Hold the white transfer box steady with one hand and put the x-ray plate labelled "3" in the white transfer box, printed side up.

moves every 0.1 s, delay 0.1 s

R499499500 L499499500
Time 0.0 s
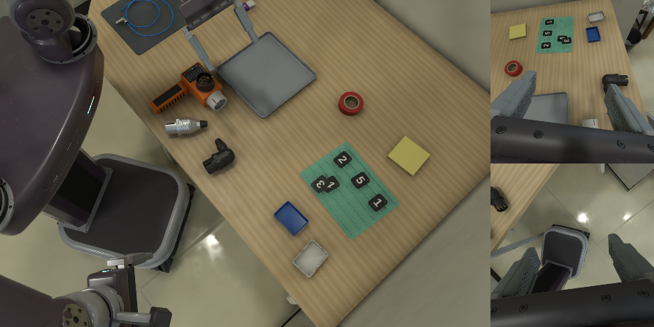C570 R461670254520595524512522403094e411563268 L498660367550564442415524453094e435563388

R501500500 L502500500501499500500
R505502501500499498500 L507501500501496501500
R509504501500498497500 L515503499502493502500
R513505501500497497500 L523505499504490502495
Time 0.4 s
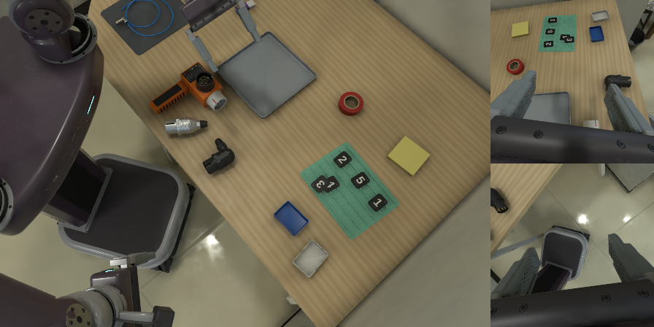C570 R463670255522594525514522403094e412564268 L500660367552565445417524450094e435564388

R518507502500497496500 L530507499505487502500
R521509503500496494497 L534508499505484503497
R524510503500495493500 L534507497504483503500
R527511503500495493500 L533507495503483502500
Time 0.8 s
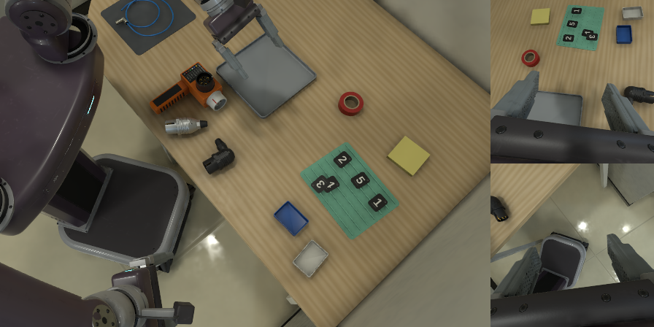C570 R472674256526593526521521404091e417567266 L515664366558571461428524435087e440565384

R529511503501495492500 L532507494503482501500
R529511503501494492500 L531507492502482501496
R526511503500495493500 L527505491501484501500
R523509503500496493497 L522504491500486501500
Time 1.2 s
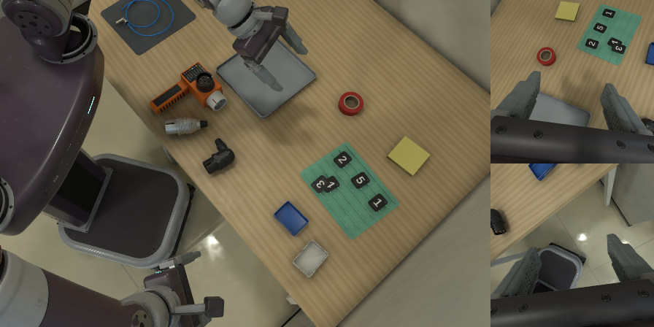C570 R483679257532590529530520407091e425573263 L528667363564574477444524421083e447570377

R520507503500496493500 L518504492500487500500
R518506503500496494500 L515504491500488500500
R516506502500497495500 L511504490499490500500
R516506502500497495500 L510504491499490500497
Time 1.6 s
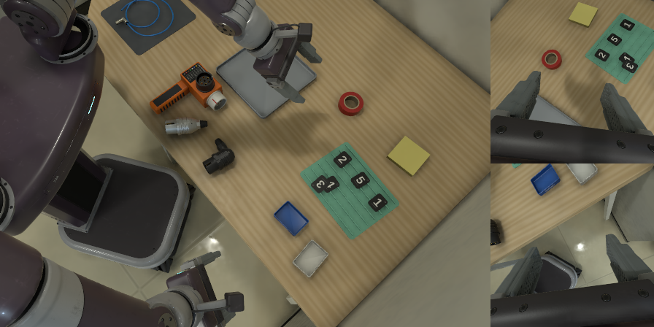C570 R494684258538587532538516409088e431579261 L537670358566575491462523410083e445583372

R518507502500497495500 L512505491499489500496
R523509502500496494500e506507497 L515507488498487500500e511522488
R527510503500495493497e509509498 L517508484497484500500e516521484
R529511504501495493500e517523496 L516510480496483500500e509512490
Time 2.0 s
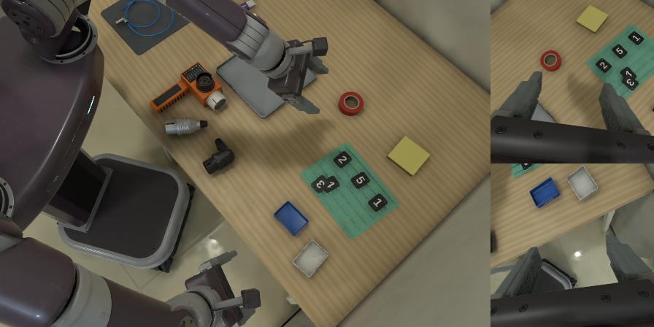C570 R503688259543584534545513411088e437585260 L544673353566575502479521404079e445596369

R529512504501494492500 L514510478496483500496
R529511503500494492500e510514498 L511511477496483500500e517529479
R529511503500495492500 L509512477496483500497
R528511504501495492500 L506514476495483501500
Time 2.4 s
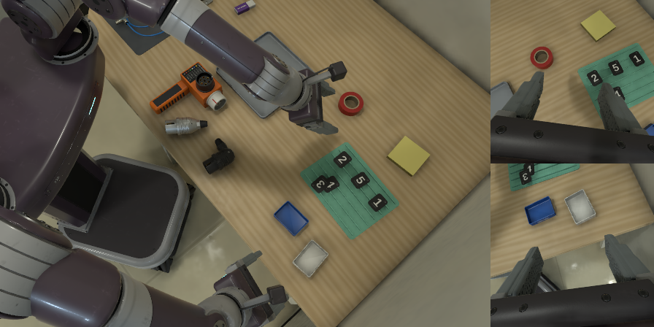C570 R516694260548579538553508416085e444595258 L550679343563576515506514401072e453606360

R527510504500495492497 L504516475495483501500
R524509503500496493500 L502516474495484501500
R520507503500496494500 L499517473494484502496e517518476
R516505502500497495500 L497518473494484502500e518517475
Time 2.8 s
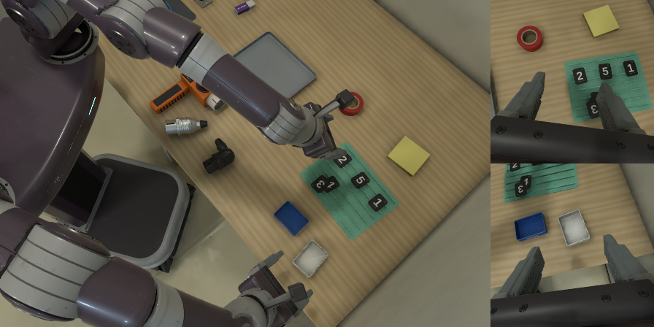C570 R528699262553574543560503420082e451606257 L552686332556579524531507405068e460616350

R512504502500498496500 L495518473495484502500e516520475
R507502502500499497500 L492519472495485503500e514523475
R505500501500499498500e501504501 L491518473495486503497e511524478
L491515478496488503500e509524482
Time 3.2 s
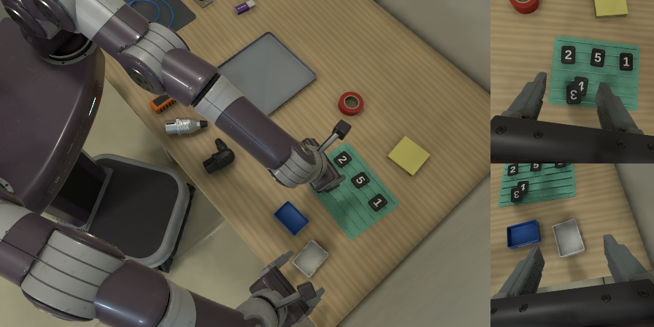C570 R533701262555571545563500422082e453612257 L550695319545584531554502416065e467625339

Re501503499 L493512483496491502500e507521487
L495508489497494501500e505513492
L497503495498497500500
L498501499
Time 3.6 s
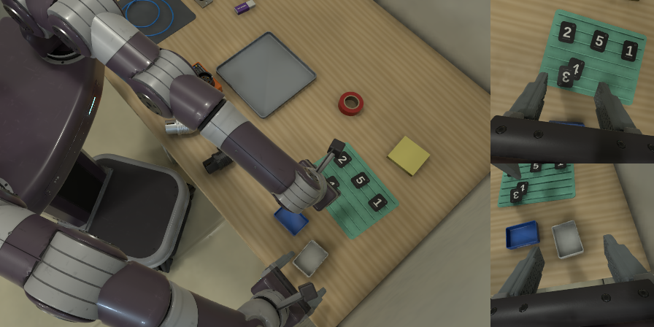C570 R533701262555571545563500423082e454612257 L547700312538586532564500423065e470633332

L499499501500500500500
hold
hold
hold
hold
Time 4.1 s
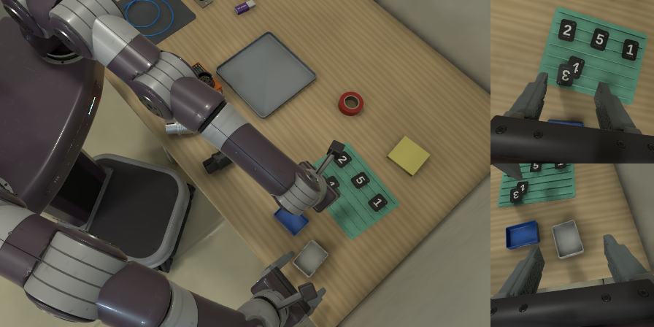C570 R533701262555571545563500422082e454613257 L547700312538587532564500423065e470633332

R498498502 L498498502
L498497503
R499498502
hold
hold
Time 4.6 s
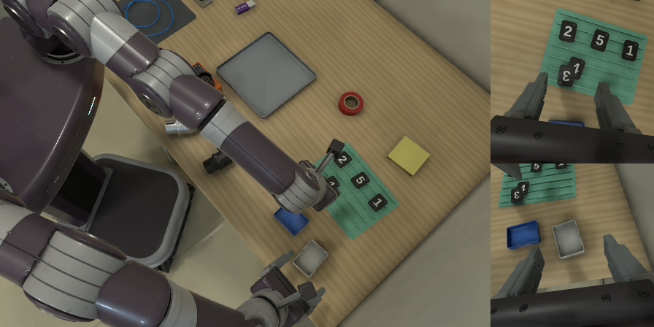C570 R533701263555571545563500422082e453612257 L547700312538587532564500423065e470632332

Re497504502
hold
L498499501
R499502503500500500492 L499502503500500500490
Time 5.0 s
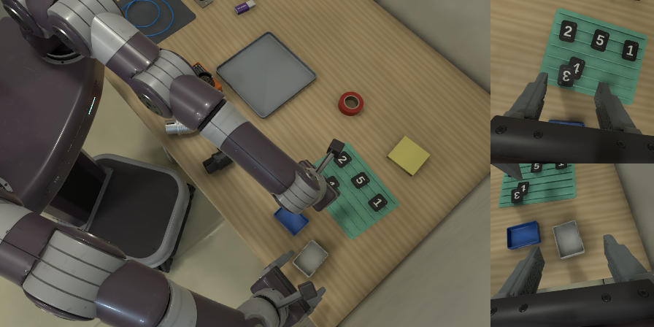C570 R533701263555571545563500422082e453613257 L547700312538587532564500423065e470632332

R501508506 L501509506
R503515509500500500486 L504517509499500500481
R505521510 L506522512
R504522510 L505523511500500500497
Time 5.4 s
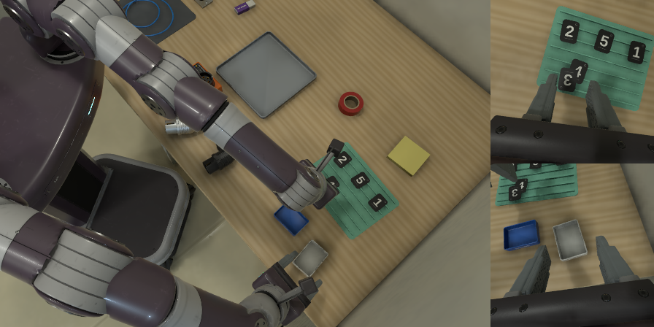C570 R534706265554571545563501423063e454616258 L548706315538587532564500423041e471635333

R502520507 L502521507
R500516503e501511501 L500517504e502512501
R499512500 L499511502e502507500
R499508500 L499506501e500505501
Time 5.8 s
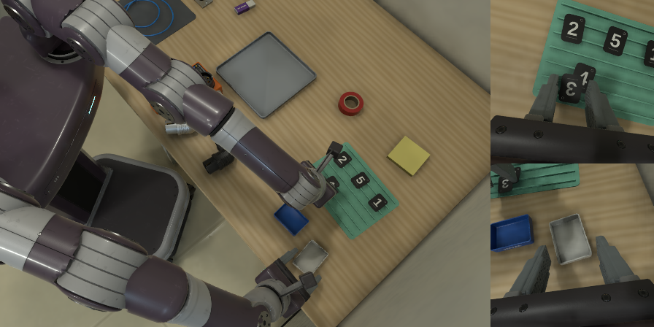C570 R535714267554571545563501423063e457623259 L550714317538587532564500424038e472642334

hold
R500498501499500499500 L499498501
R499498501
hold
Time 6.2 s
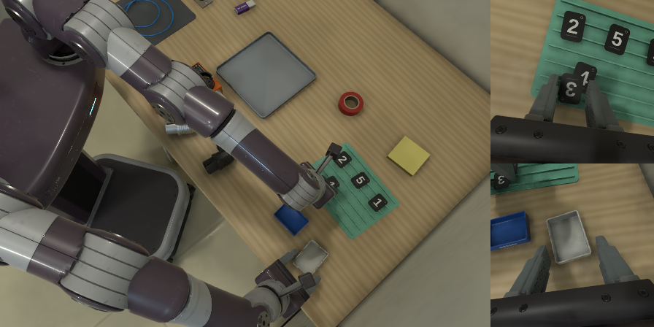C570 R535716267555571545563500423063e457626259 L550716317538587532564500423038e473643334

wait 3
L498499501
hold
L498499501
hold
hold
R499499501500500500497 L498499502500500500497
R499499501500500500496 L498499502500500500496
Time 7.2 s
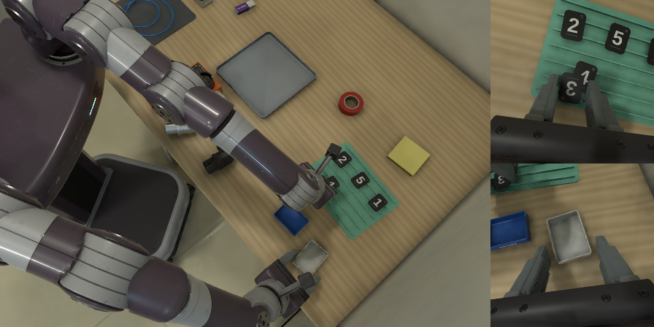C570 R535716267555571545563500423063e457625259 L550716317538587532564500423038e473643334

L499499501500500500497
hold
L498499501500500500497
hold
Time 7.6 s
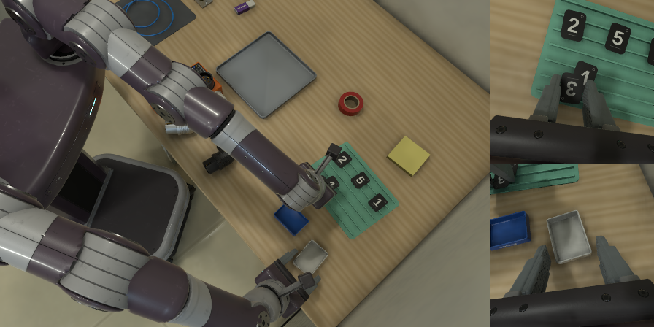C570 R535716267555571545563500423063e457626259 L550716317538587532564500423032e473644334

R499499501500500500497
hold
R499499501500500500497
hold
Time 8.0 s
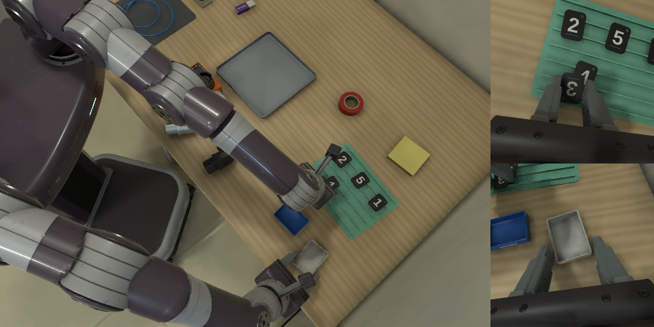C570 R535717267555571545563500423056e457626259 L550716317538587532564501423030e473643334

R499498501500500500497
hold
R499499500500500500497
hold
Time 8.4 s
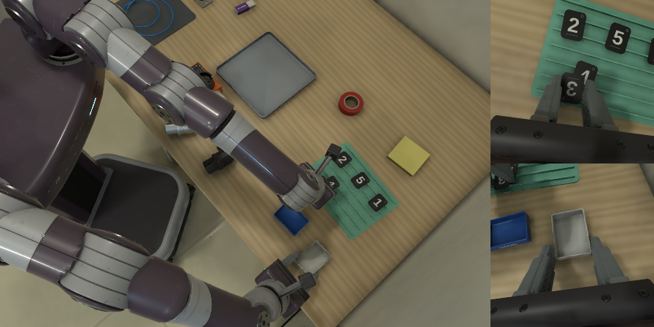C570 R535716267555571545563500423050e457626259 L550716317538587532564501423030e473643334

R499499501 L499496501
L498490501500501499500
L498483500499502499500
L497474497499504500500
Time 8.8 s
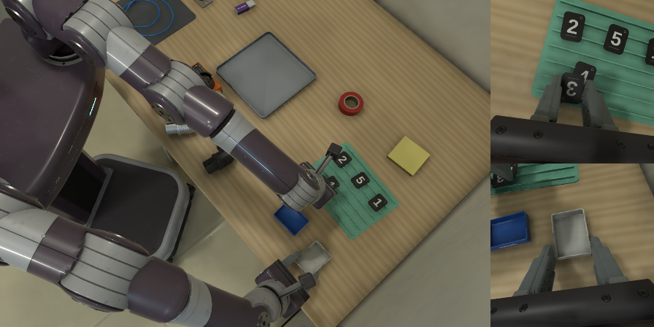C570 R535716267555571545563500423049e457626259 L550714317539586532564500423030e472641334

L500470496500506497500
L506471495500507491500
L511475494500507487500
L513478494500507485500
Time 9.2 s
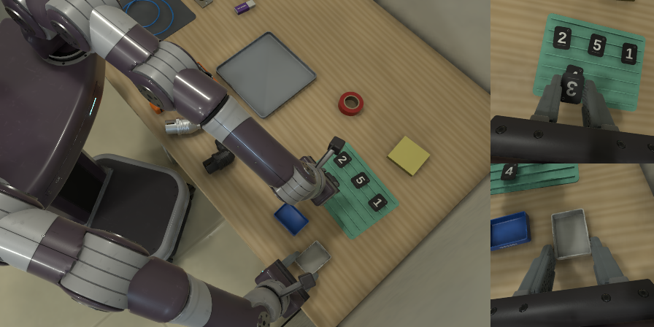C570 R535716267555571545563500423049e457626259 L550704315545585529558497419030e470629335

L513480494500507484500
L512479492499508484500
L511479490498510484500
L510479489498511485500
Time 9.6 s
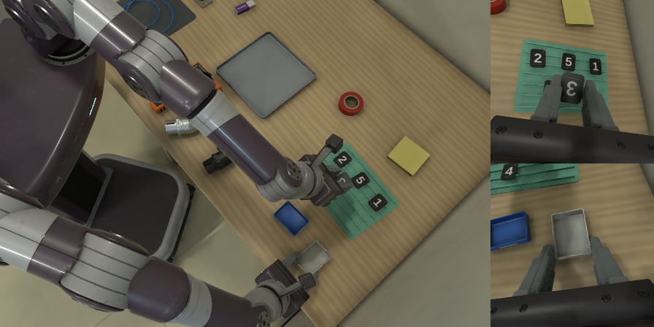C570 R535716267555571545563500423049e457626259 L556695312566572522546485413030e466624336

L508479488498512486500
L506479486498513487500
L504481484498514489500
L503483483499515490500
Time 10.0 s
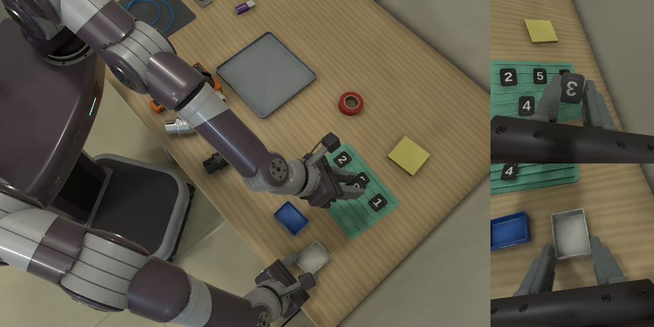C570 R535716267555571545563500423049e457626259 L561686306583556507526474407030e461623339

L501485483499516492500
L498488482499517494500e495503509
L495491482499517495500e497500508
L493494481500518496500e498503508
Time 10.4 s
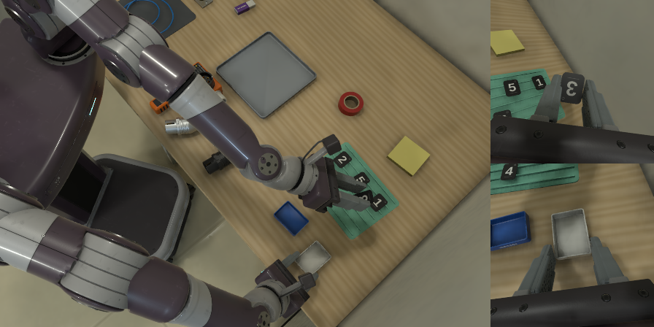C570 R535716267555571545563500423049e457626259 L562678296588543483496471404030e458625343

L491498482502519499500
L489502484503518501500
L487505485504517502500
L486510487505517504500
